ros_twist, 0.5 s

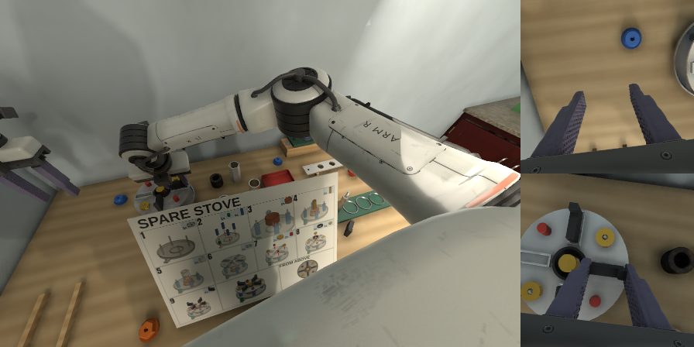R 573 75 922, 41 2 -91, -10 -99 -7, 45. L 611 361 976, 0 0 -100, -12 -99 0, 60. Base. Head -24 49. Camera 141 -32 1368, 60 -27 -75, -41 -91 0

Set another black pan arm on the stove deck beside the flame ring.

right_twist: {linear: {x: 0.008, y: 0.000, z: -0.010}, angular: {x: -0.07, y: 0.30, z: 0.01}}
right_gripper: {position: 0.035}
left_twist: {linear: {x: 0.000, y: 0.000, z: 0.000}, angular: {x: 0.00, y: 0.00, z: 0.00}}
left_gripper: {position: 0.060}
cmd_vel: {linear: {x: 0.000, y: 0.000}, angular: {z: 0.000}}
head: {pan: 0.00, tilt: 0.00}
